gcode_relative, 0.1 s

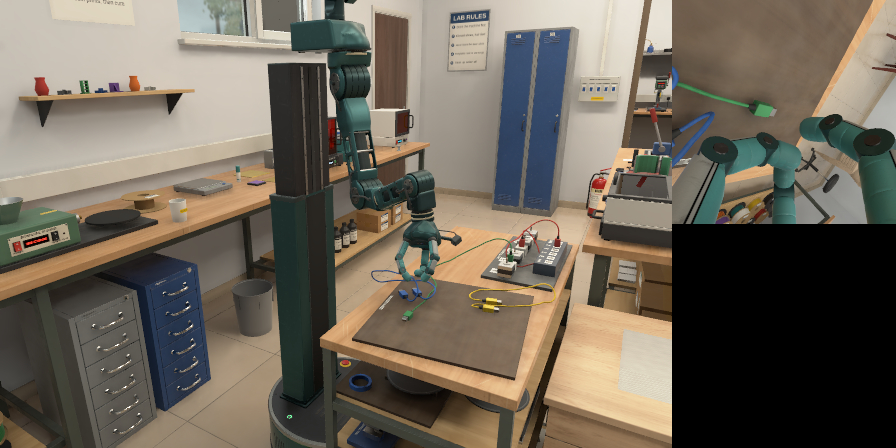R 431 -260 101, 19 -64 -74, -1 -76 65, 19, tips 0 5 135, 20 12 152, -21 12 152. Base. Camera 861 -1283 593, -52 80 -30, 84 54 -2

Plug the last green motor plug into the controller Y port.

G91 G1 X-1.4 Y-6.0 Z-7.6 A0.2 B2.2 C-0.2 S19.2
